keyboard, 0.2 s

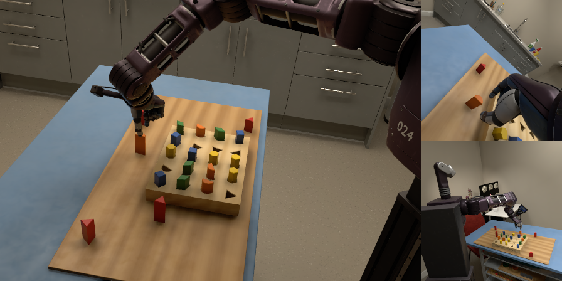R -114 575 853, 1 100 0, 25 0 97, 19, tips 12 18 105, 13 61 106, 5 37 62, -8 34 55, -18 33 50. Base. Camera 675, 5 58 82, 100 -8 0

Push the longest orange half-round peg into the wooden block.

> a6 f7 w11 e3
